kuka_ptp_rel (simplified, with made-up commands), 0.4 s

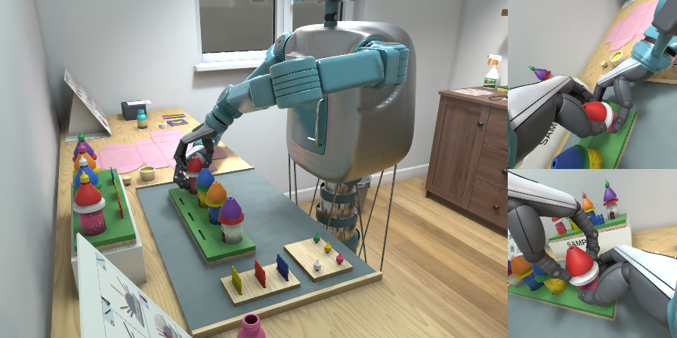R joints 40 38 -63 102 28 -20 90, 492 -13 60, 0 87 -50, 100 0 0, 37, tips 16 21 124, 22 72 125, 5 73 125. L joints 98 20 -108 108 43 -58 77, 490 -11 109, 5 -1 -100, -87 48 -5, 39, tips 15 -20 124, 21 -74 125, 4 -75 125. Torso joints 295. Base. Camera 753 1012 520, -37 -85 -37, -92 40 -1

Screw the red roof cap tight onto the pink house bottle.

R: PTP_REL {A1 -0.06, A2 -0.19, A3 -0.24, A4 -0.63, A5 0.05, A6 0.47, A7 -0.13}
R: GRIP(22.4)
L: PTP_REL {A1 8.49, A2 -0.05, A3 -11.84, A4 -7.96, A5 30.50, A6 29.20, A7 -44.95}
L: GRIP(24.8)
SET_torso({t1 2.5})
